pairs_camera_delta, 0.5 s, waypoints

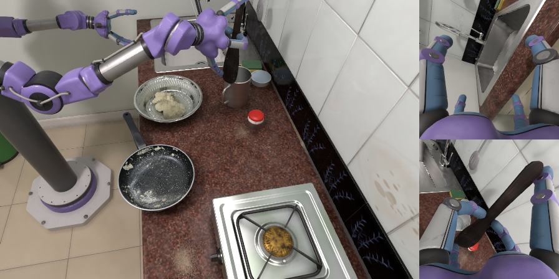R 88 -343 870, 69 -27 68, 67 61 -43, 24, tips 0 -23 163, 128 0 172, 0 21 163, -139 0 161. L -396 -567 1368, 97 6 23, 2 94 -34, 195, tips 0 110 179, 110 0 179, 0 -110 179, -110 0 179. Camera 1634, 2 -62 -78

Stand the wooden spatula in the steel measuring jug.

R: position x=+5 y=-28 z=+31 rotation rx=+13.2 ry=+5.9 rz=+2.8 grip=-15 thumb thumb_x=+0 thumb_y=+4 thumb_z=-2 index index_x=+2 index_y=-1 index_z=-2 middle middle_x=-1 middle_y=-7 middle_z=-5 ring ring_x=-1 ring_y=+0 ring_z=-1 | L: position x=+0 y=+0 z=+0
